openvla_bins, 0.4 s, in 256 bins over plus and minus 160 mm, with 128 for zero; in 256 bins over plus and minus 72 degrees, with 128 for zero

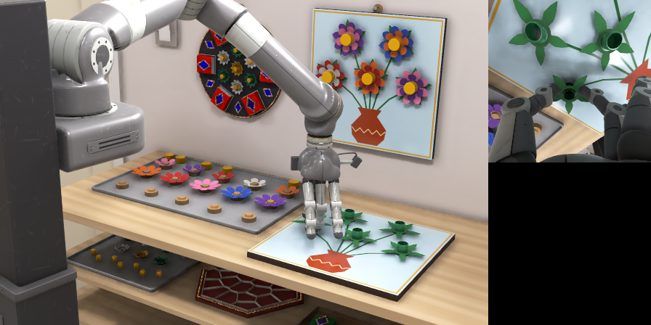R 173 131 1723, -1 96 29, 7 29 -95, 36, tips 0 -32 176, 30 119 162, 0 27 178, -30 114 165. Base. Camera 1527, 1 -95 -32

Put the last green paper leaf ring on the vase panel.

128 133 130 128 128 128 35 128 128 128 128 128 128 128 128 128 128 128 128 128 128 128
